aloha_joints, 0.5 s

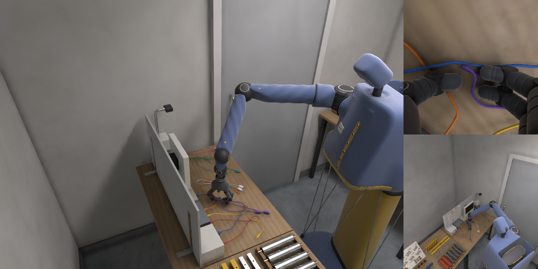R joints 93 18 -126 87 -54 5 -1, 805 -69 10, 0 2 -100, -94 33 0, 22, tips 0 -23 159, 15 22 160, -15 22 160. Torso joints 794. Base. Camera 974 1208 1389, -4 -83 -56, -100 7 -3
[1.627, 0.314, -2.192, 1.518, -0.951, 0.081, -0.018, 0.15, 0.000, -0.023, 0.159, 0.015, 0.022, 0.160, -0.015, 0.022, 0.160, 0.794, 0.000, 0.000, 0.000]

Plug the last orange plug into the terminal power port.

[1.698, 0.337, -2.201, 1.589, -0.959, 0.111, -0.132, 0.15, 0.000, -0.023, 0.159, 0.015, 0.022, 0.160, -0.015, 0.022, 0.160, 0.794, 0.000, 0.000, 0.000]
